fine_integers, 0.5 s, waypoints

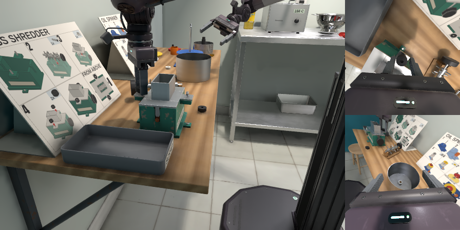R 398 -308 185, 54 74 -41, 84 -42 35, 110. L 521 235 108, 1 1 -100, 61 -79 0, 40. Base. Camera 247 871 351, 25 -87 -43, -96 -28 1
39783,-30763,18509,-18964,-14960,-15137,11000,52123,23463,10849,-29726,-10089,-152,3981,0,0,0

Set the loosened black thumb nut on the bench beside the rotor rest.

39796,-30767,18500,-18967,-14962,-15136,11000,52120,23419,10824,-31228,3618,-109,3981,4,-4,-3
